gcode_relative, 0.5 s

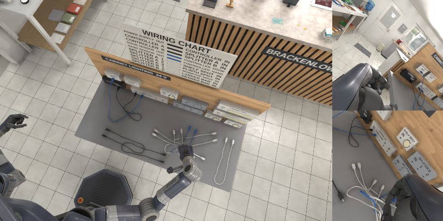R 525 -532 213, 0 0 -100, 88 47 0, 0, tips 17 38 107, 19 52 109, 7 45 63, -10 43 56, -22 42 51. L 398 446 180, 34 -93 -14, -94 -34 0, 18, tips 15 -24 124, 15 -70 126, 6 -43 75, -10 -40 66, -22 -39 59. Base. Camera 372 -487 1402, 30 10 -95, 33 -94 0

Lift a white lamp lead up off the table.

T1 G91 G1 X29.0 Y12.9 Z91.0
T2 G91 G1 X0.0 Y0.0 Z0.0 A0.0 B0.0 C0.0 S18.0
